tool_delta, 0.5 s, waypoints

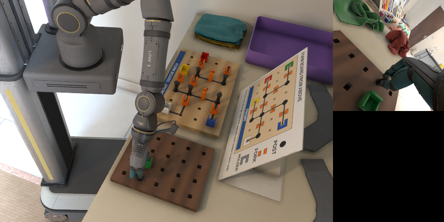R -32 757 414, 0 100 0, -33 0 -94, 8, tips 13 27 105, 18 48 107, 3 47 105. Base. Camera 1573, 4 76 65, 100 -6 0

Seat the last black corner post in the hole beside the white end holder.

R501496466500500500492t500508497i500492497m500498499 B500500500
